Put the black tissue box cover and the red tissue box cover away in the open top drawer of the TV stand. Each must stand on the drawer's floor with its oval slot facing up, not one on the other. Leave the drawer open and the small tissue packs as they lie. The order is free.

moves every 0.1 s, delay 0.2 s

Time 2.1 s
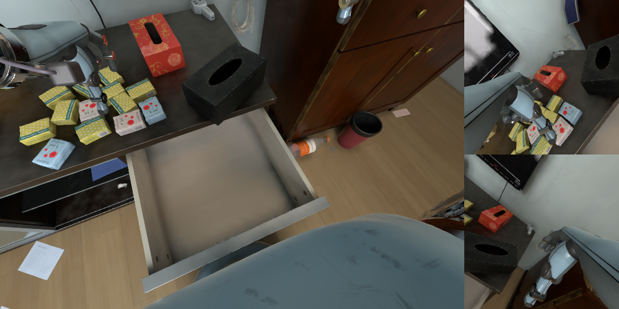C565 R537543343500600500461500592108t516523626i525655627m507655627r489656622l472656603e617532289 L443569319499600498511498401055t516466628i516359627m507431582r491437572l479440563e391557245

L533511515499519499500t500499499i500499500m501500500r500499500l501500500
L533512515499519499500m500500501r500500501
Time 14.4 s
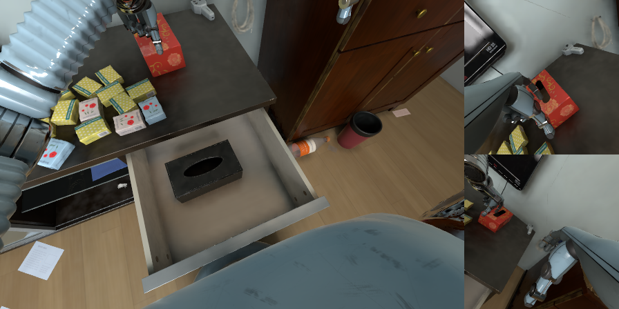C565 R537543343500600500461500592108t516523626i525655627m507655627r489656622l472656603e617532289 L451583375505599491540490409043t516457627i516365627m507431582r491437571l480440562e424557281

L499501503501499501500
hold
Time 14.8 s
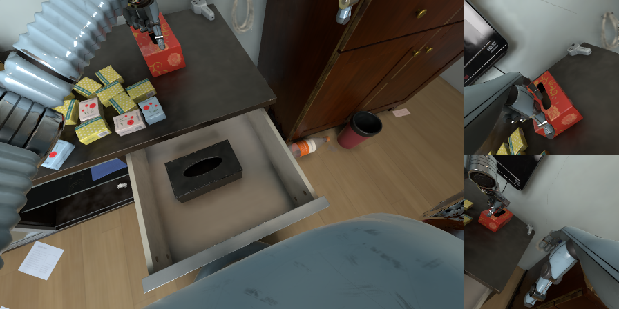C565 R537543343500600500461500592108t516523626i525655627m507655627r489656622l472656603e617532289 L451583379504600492545491411043t516457627i516365627m507431582r491437571l480440562e429555284

R500501500 L500502500e499496499
Re502496496 Le501493497
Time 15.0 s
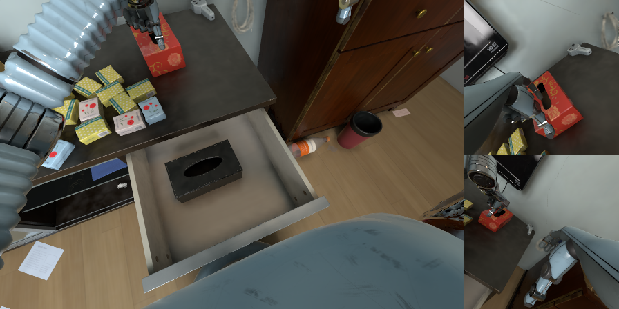C565 R537543343500600500461500592108t516523626i525655627m507655627r489656622l472656603e617532289 L451584379504600492545491411043t516457627i516365627m507431582r491437571l480440562e429555284

Re503492494 L500500499e504491495
Re504488492 L500501499e506490494
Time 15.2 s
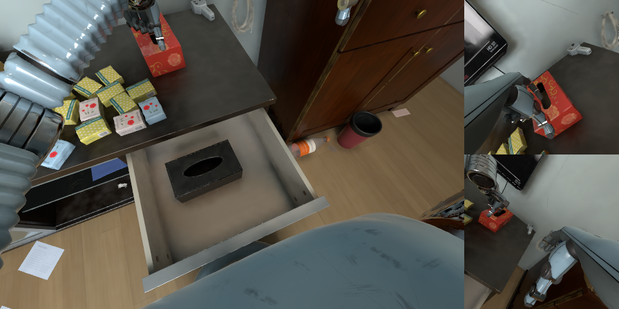C565 R537544343500600500461500592108t516523626i525655627m507655627r489656622l472656603e617532288 L451584379504600492545491411043t516457627i516365627m507431582r491437571l480440562e429555284

Re504486491 Le507488493
Re504485491 Le507487493
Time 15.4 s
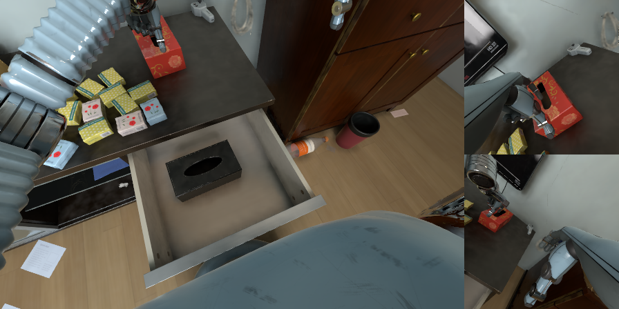C564 R536542344500600500461500592108t516523626i525655627m507655627r489656622l472656603e617529289 L450583380504600492545491411043t516457627i516365627m507431582r491437571l480440562e429552284

Re504483491 Le508486493
Re504483491 L500500499e509485493
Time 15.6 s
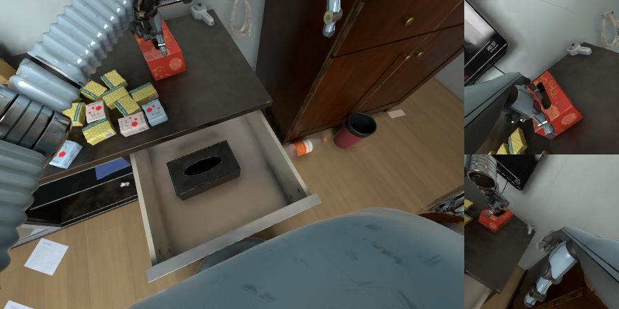C565 R536546346500600500462500592108t516523626i525655627m507655627r489656622l472656603e617529288 L450587383504600492544491411043t516457627i516365627m507431582r491437571l480440562e430552286

Re504483492 L500499499e508486494
R500499499e503486493 Le507488495
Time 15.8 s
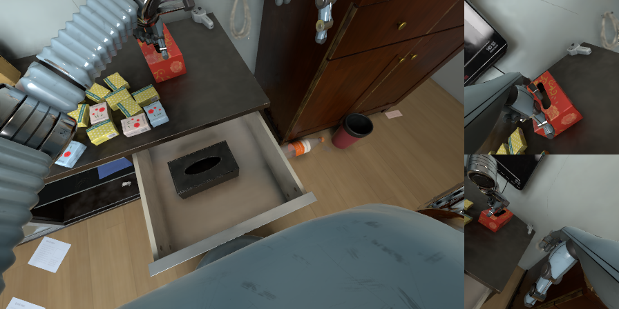C565 R535550347500600500461500592108t516523626i525655627m507655627r489656622l472656603e617530287 L449591383504600492545491411043t516457627i516365627m507431582r491437571l480440562e431554284

Re502490495 L500500499e506491496
Le504494498
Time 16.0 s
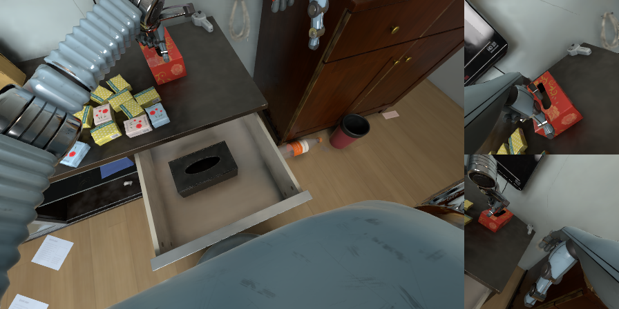C565 R532555349500600500460500592108t516523626i525655627m507655627r489656622l472656603e615531289 L445596384504600492546491412043t516457627i516365627m507431582r491437571l480440562e430555284

R500499499
hold
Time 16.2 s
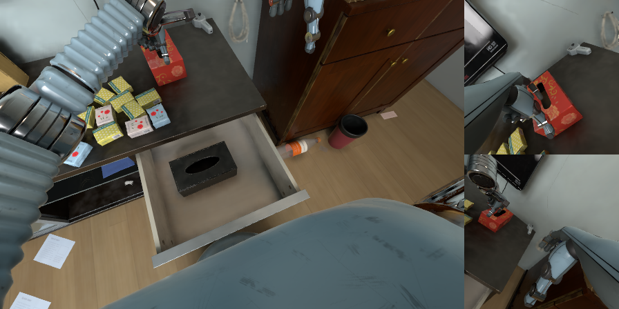C565 R531558350500600500462500592108t516523626i525655627m507655627r489656622l472656603e614531287 L445599387504600492544491411043t516457627i516365627m507431582r491437571l480440562e430556286

hold
hold
